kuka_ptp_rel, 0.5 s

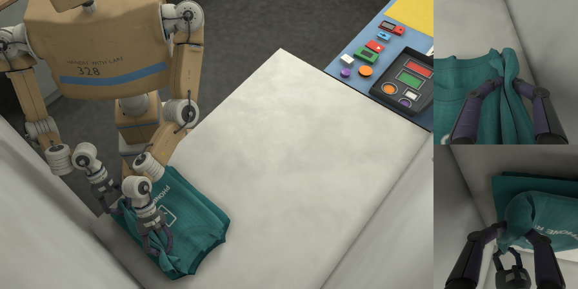R joints 37 0 -33 86 -64 -74 -31, 489 -31 92, 51 24 -83, -63 76 -16, 3, tips 0 -3 146, 0 16 146. L joints 53 -9 -50 44 11 -63 160, 642 103 91, 67 16 -72, 45 -86 22, 2, tips 0 11 145, 0 -8 146. Torso joints 535. Base. Camera 892 306 1163, -49 1 -87, 12 99 -6

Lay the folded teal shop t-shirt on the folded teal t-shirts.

R: PTP_REL {A1 0.09, A2 -0.01, A3 -0.08, A4 -0.15, A5 0.10, A6 0.07, A7 -0.04}
R: GRIP(0.0)
L: PTP_REL {A1 0.03, A2 -0.01, A3 0.08, A4 -0.14, A5 -0.06, A6 0.10, A7 -0.01}
L: GRIP(0.1)
